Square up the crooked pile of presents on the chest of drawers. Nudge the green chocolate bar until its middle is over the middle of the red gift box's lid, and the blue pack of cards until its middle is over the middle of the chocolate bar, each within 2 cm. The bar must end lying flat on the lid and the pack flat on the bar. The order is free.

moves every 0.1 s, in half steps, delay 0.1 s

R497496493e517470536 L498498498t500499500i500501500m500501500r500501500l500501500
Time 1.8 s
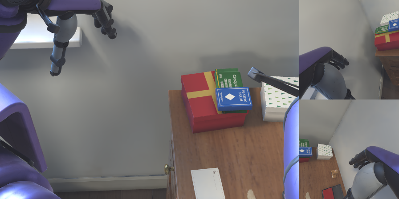C551 R591715400500600500568500573168t526481716i537682718m507683719r478684713l451681680e525613260 L457742495500600500432500427168t526519716i537318718m507317719r478316713l451319680e356760462

L505498495500502500500t500491501i500509501m500509500r500509500l500507504
L513498498500506500500t500491501i500508501m500512500r500512500l500508504e513492529
L532500490500512500500t500492501i500506500m500505500r500505500e520488557
R500498490 L559498479500516500500t500495500i500504500m500504500r500504500e530476577
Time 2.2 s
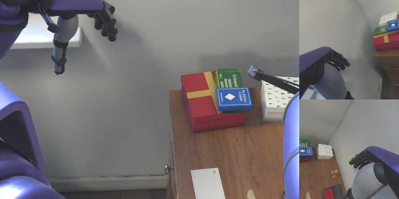C551 R591715400499600500568501574168t526481716i537683718m507683719r478684713l451681680e525609261 L459742494500600499430500429157t527510717i537326719m507327719r478326713l451329685e357759463

L576500476500518502500t500493501m500501500l499498499e539464593
L584498476498518500500t500499500m500503500e543454604
L588498474496520497500l499496498e541448606
L591498473494520497500e539442601
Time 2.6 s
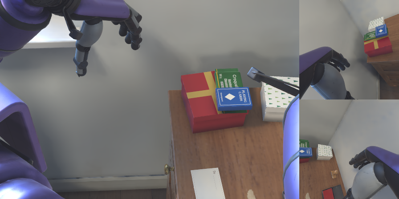C551 R591715400500600501568500573168t526481716i537683718m507683719r478684713l451681680e524610260 L476743489496600501421497439149t527505718i537330719m507329719r478329713l452333687e365752482

L593498473495518495500e538436597
L593498473495518493500e537430593
L591498473495520493500e536424586
L593498473493520493500e535420580
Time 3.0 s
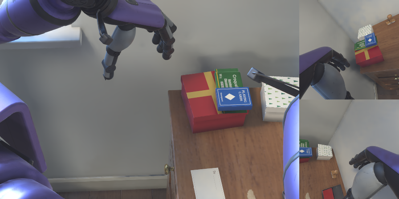C551 R591715400500600501568500573168t526481716i537683718m507683719r478684713l451681680e524610260 L497744484493600502413494451150t527506718i537330719m507330719r478329713l452334687e377736502

L595496474492518490500e535414572
L595496474494518491500e535410562
L595498474494518489500e535406552
L593500473494518489500e535406539
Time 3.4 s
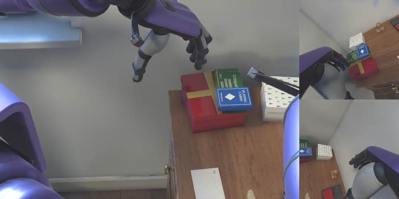C551 R591715400500600501568500573168t526481716i537683718m507683719r478684713l451681680e524610260 L518744478490599501407491464150t527506718i537330719m507330719r478329713l452334687e389714515

L594502475494516489500e536408525
L594504475492516486500e539412512
L594506475494516487500e538416495
L592506479495516485500e541424479
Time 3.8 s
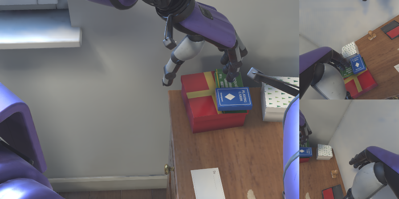C551 R591715400500600500568500573168t526481716i537683718m507683719r478684713l451681680e524610260 L539747473488599501403488479150t527506718i537330719m507330719r478329713l452334687e402688517

L578506485495516485500e531442475
L560504493497514483500e518466481
L538502501499510484500e505486493
L520500504499508485500e497500504
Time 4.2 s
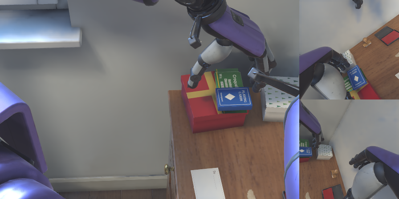C551 R592715400500600500568500573168t526481716i537683718m507683719r478684713l451681680e525609261 L554749470487599500401487493150t527506718i537330719m507330719r478329713l452334687e413671508

L507498503498504487500e494506509
hold
hold
hold
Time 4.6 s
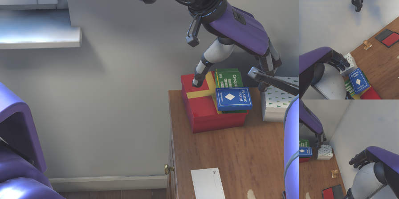C551 R591715400499600500568500573168t526481716i537683718m507683719r478684713l451681680e525609261 L557749470492600500400492496150t527506718i537330719m507330719r478329713l452334687e413669509

hold
hold
L497496495
L495494493
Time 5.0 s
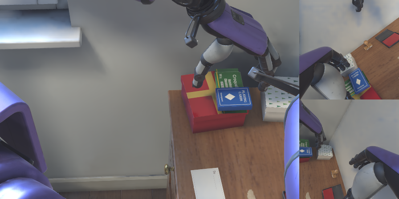C551 R591715400499600500568500573168t526481716i537683718m507683719r478684713l451681680e525609261 L557749471493600499400493496150t527506718i537330719m507330719r478329713l452334687e412669511

hold
hold
hold
L498500500
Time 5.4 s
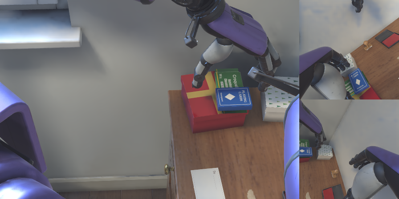C551 R591715400499600500568500573168t526481716i537683718m507683719r478684713l451681680e525609261 L557748470493600499400493496150t527506718i537330719m507330719r478329713l452334687e412669511

L500504498500500508500
L501514496499500514500
L497532493
L491548496502500500500
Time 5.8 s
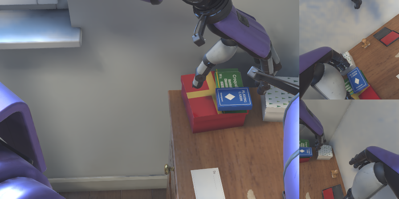C551 R591715400500600500568500573168t526481716i537683718m507683719r478684713l451681680e525609261 L557751470485599498401485496150t527506718i537330719m507330719r478329713l452334687e415668504

L474542499
L459522500
L450506496
L448500496e483508533
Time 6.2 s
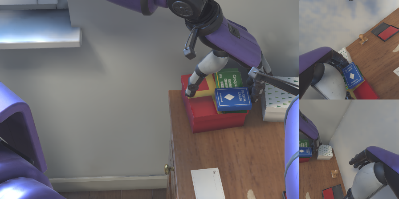C551 R591715400499600500568500574168t526481716i537683718m507683719r478684713l451681680e525609261 L551759469487599500401487496150t527506718i537330719m507330719r478329713l452334687e412674508

L451498499e485504526
L453498499
L460498498
L469496500
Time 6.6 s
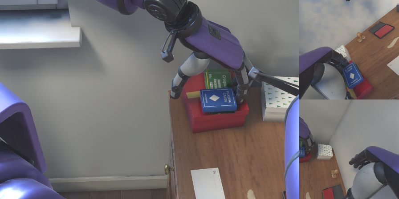C551 R591715400499600500568501573168t526481716i537683718m507683719r478684713l451681680e525609261 L541759469490599500401490496150t527506718i537330719m507330719r478329713l452334687e405675521

L490490500m500501500
L508480500
L515454499499500506500
L507432493497500506500e525454478
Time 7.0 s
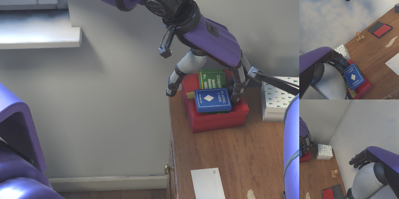C551 R591715400499600500568500573168t526481716i537683718m507683719r478684713l451681680e525609261 L540756469487599499401487496150t527506718i537330719m507330719r478329713l452334687e404675522

L487436471493498505500e516446493
L468454445491498506500e509470494
L455480428491498506500e503504493
L454494424491498506500e504518489
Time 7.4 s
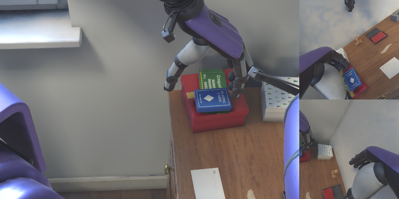C551 R591715400499600500568501573168t526481716i537683718m507683719r478684713l451681680e525609261 L536745461483598493402482496150t527506718i537330719m507330719r478329713l452334687e407665522

L454498424488498508500e505520487
L453498428488500510500e507522483
L461498439488500512500e507518483
L470498455488500512500e509504485
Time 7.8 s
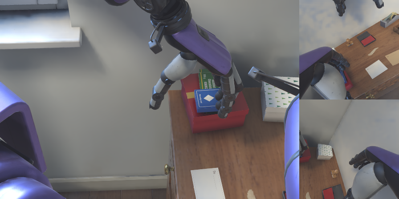C551 R591715400499600500568501573168t526481716i537683718m507683719r478684713l451681680e525609261 L527744445479597485403478496150t527506718i537330719m507330719r478329713l452334687e406667522

L483498474490498508500e505492493
L490496486493498507500e506496491
Le503504493
hold
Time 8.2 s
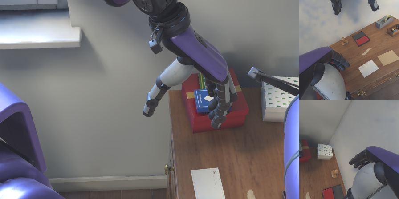C551 R591715400499600500568500573168t526481716i537683718m507683719r478684713l451681680e525609261 L523744439474594479404472496150t527506718i537330719m507330719r478329713l452334687e407664521

hold
hold
L496498497
hold
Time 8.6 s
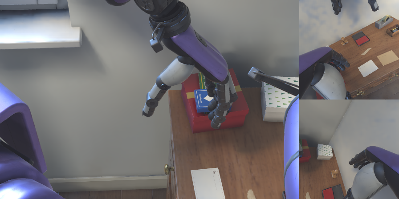C551 R591715400499600500568500573168t526481716i537683718m507683719r478684713l451681680e524610261 L523744439474594478404472496150t527506718i537330719m507330719r478329713l452334687e407664521

L498504498
L498516498498500498500
L498530502
L500538510
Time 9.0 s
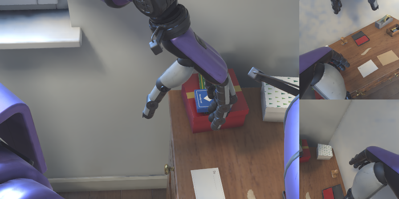C551 R591715400499600500568500573168t526481716i537683718m507683719r478684713l451681680e525609261 L523746439474594478404473496150t527506718i537330719m507330719r478329713l452334687e407665521

L505532517
L505514525
L506500530
L506496534
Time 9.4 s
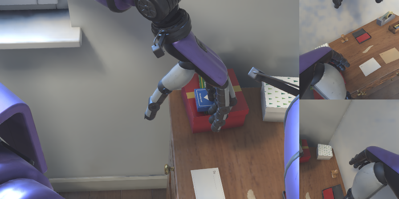C551 R591715400499600500568500573168t526481716i537683718m507683719r478684713l451681680e524610261 L525752444474594478404473497150t527506718i537330719m507330719r478329713l452334687e406670522

L506498532e500502500
L506498532
L506496530
L503498525
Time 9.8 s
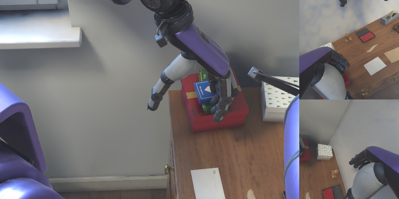C551 R591715400499600500568500573168t526481716i537683718m507683719r478684713l451681680e525609261 L527752451474594478404473497150t527506718i537330719m507330719r478329713l452334687e404669524

L500494510
L496486491
L496464479
L498436477502500500500
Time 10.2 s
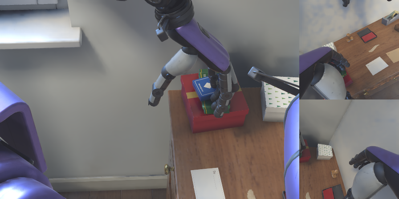C551 R591715400499600500568500573168t526481716i537683718m507683719r478684713l451681680e525609261 L527750453474594477404473496150t527506718i537330719m507330719r478329713l452334687e403669525

L515422474e527464466
L541424467e545458437
L563432461e556450413
L571436461e555442403
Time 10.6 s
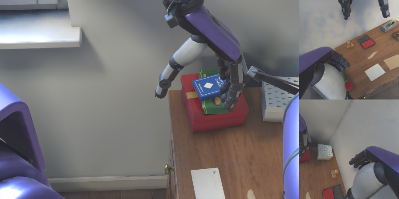C551 R591715400499600500568500573168t526481716i537683718m507683719r478684713l451681680e525609261 L533734447474594477404472496150t527506718i537330719m507330719r478329713l452334687e408660520

L562442465e546454409
L546454474
L530468483
L516482493e508488477
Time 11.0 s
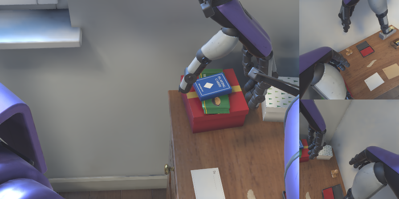C551 R591715400499600500568500573168t526481716i537683718m507683719r478684713l451681680e525609261 L546724440471593477405470498150t527506718i537330719m507330719r478329713l452334687e419649500

L506492499e504488491
Le501500496
L496498499
hold
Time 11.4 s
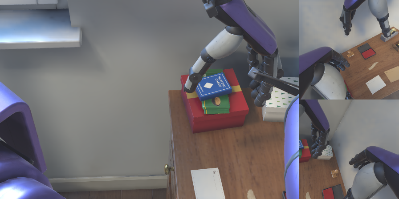C551 R591715400499600500568500573168t526481716i537683718m507683719r478684713l451681680e525609261 L548722440473594478404472496150t527506718i537330719m507330719r478329713l452334687e419645498

hold
hold
hold
hold
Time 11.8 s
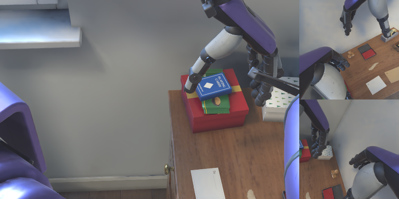C551 R591715400499600500568500573168t526481716i537683718m507683719r478684713l451681680e525609261 L548722440474594478404473496150t527506718i537330719m507330719r478329713l452334687e419645500

hold
hold
hold
hold
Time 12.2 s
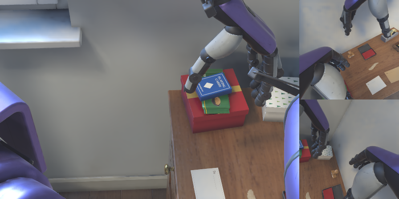C551 R591715400499600500568500573168t526481716i537683718m507683719r478684713l451681680e525609261 L548722440474594478404473496150t527506718i537330719m507330719r478329713l452334687e419645500

hold
hold
hold
hold
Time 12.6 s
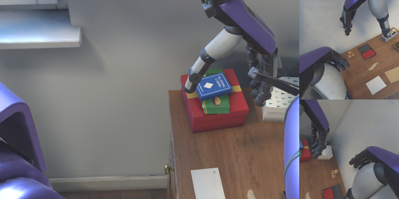C551 R591715400499600500568500573168t526481716i537683718m507683719r478684713l451681680e525609261 L548722440474594478404473496150t527506718i537330719m507330719r478329713l452334687e419645500

done
